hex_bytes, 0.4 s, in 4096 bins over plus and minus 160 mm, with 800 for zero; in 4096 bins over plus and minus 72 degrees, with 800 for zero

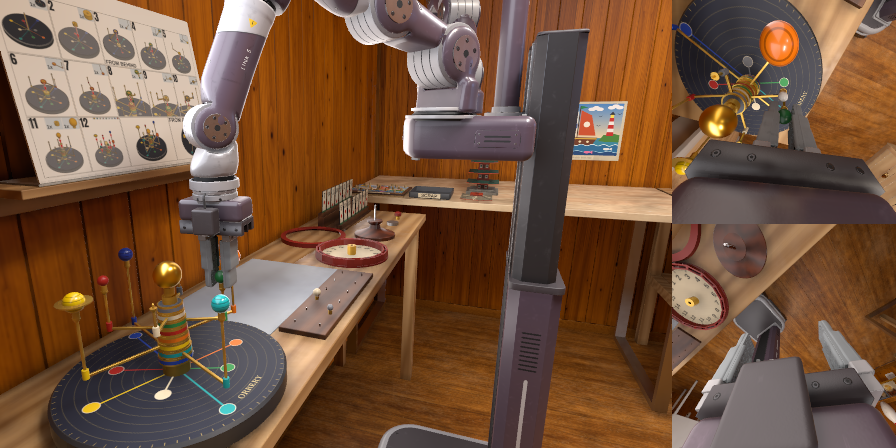R 307 128 1468, 0 100 0, 75 0 67, 94. L -176 237 607, 0 100 0, 98 0 -17, 18. Base. Camera 426, 0 24 97, 100 0 0

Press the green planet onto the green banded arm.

8018008018008008000007F97EA7B77D780B800FFF800800800
